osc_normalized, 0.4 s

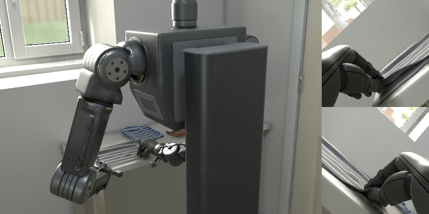R 516 -96 815, 71 13 -69, 68 12 72, 0, tips 13 35 105, 20 41 105, 4 41 106, -11 39 102, -23 40 92. L 514 121 818, 71 -10 -69, -69 10 -72, 0, tips 12 -36 105, 18 -44 106, 2 -40 106, -11 -38 102, -24 -40 92. Base. Camera -681 532 1420, 82 -50 -29, -53 -85 -3

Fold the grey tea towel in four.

[-0.046, 0.004, -0.003, 0.000, 0.000, 0.000, 1.00, 0.000, 0.000, 0.000, 0.000, 0.000, 0.000, 0.000, 0.000, 0.000, 0.000, 0.000, 0.000, 0.000, 0.000, 0.000, -0.046, 0.003, -0.001, 0.000, 0.000, 0.000, 1.00, 0.000, 0.000, 0.000, 0.000, 0.000, 0.000, 0.000, 0.000, 0.000, 0.000, 0.000, 0.000, 0.000, 0.000, 0.000, 0.000, 0.000, 0.000]
